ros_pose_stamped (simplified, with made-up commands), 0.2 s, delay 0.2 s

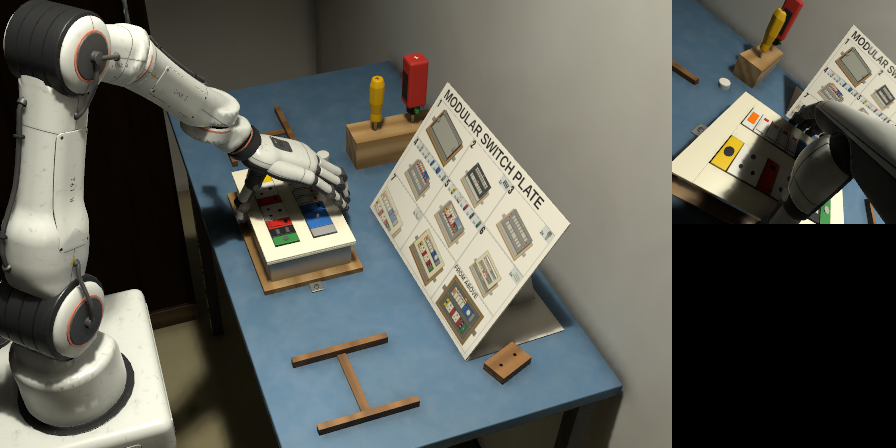R 485 340 66, 0 1 -100, 100 1 0, 136, tips 21 -25 169, 29 164 167, 5 163 170, -18 163 165, -40 154 141. Base. Camera 188 -878 1155, 23 70 -67, 95 -31 -1
pose: {position: {x: 0.4850, y: 0.3403, z: 0.0660}, orientation: {x: -0.704, y: -0.710, z: -0.001, w: 0.004}}
gripper: {position: 0.1363}
thumb: {thumb_x: 0.0207, thumb_y: -0.0255, thumb_z: 0.1692}
index: {index_x: 0.0293, index_y: 0.1638, index_z: 0.1673}
middle: {middle_x: 0.0049, middle_y: 0.1633, middle_z: 0.1704}
ring: {ring_x: -0.0182, ring_y: 0.1631, ring_z: 0.1651}
little: {little_x: -0.0399, little_y: 0.1537, little_z: 0.1410}
base: {forward: 0.0000, left: 0.0000, turn_left: 0.000}

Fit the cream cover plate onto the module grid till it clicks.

pose: {position: {x: 0.4852, y: 0.3399, z: 0.0729}, orientation: {x: -0.704, y: -0.710, z: -0.001, w: 0.004}}
thumb: {thumb_x: 0.0203, thumb_y: -0.0414, thumb_z: 0.1607}
index: {index_x: 0.0293, index_y: 0.1759, index_z: 0.1568}
middle: {middle_x: 0.0059, middle_y: 0.1748, middle_z: 0.1597}
ring: {ring_x: -0.0178, ring_y: 0.1739, ring_z: 0.1552}
little: {little_x: -0.0409, little_y: 0.1709, little_z: 0.1265}
base: {forward: 0.0000, left: -0.0001, turn_left: 0.000}
